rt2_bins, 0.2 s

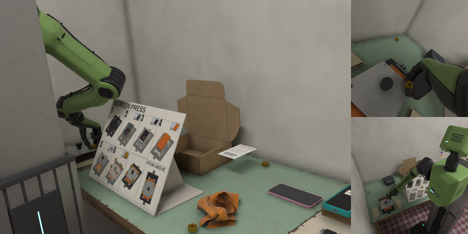R 257 -462 51, 0 0 -100, 1 -100 0, 17, tips 11 33 124, 24 64 125, 7 66 125, -10 40 62. Base. Camera -1016 350 528, 66 -70 -26, -74 -66 -10

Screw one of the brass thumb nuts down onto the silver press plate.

0 128 128 128 130 128 198 242 129 119 131 128 131 129 128 129 129 128 128 131 128 128 128
